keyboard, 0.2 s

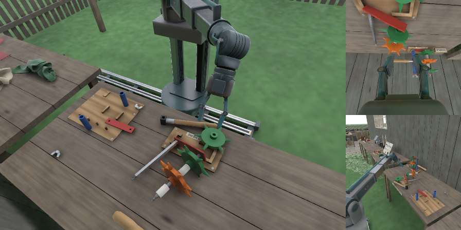R 84 473 373, -28 79 -55, 90 3 -43, 50. Base. Camera 1465, -6 76 64, 100 7 0

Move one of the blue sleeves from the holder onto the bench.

> d5 r16 w12
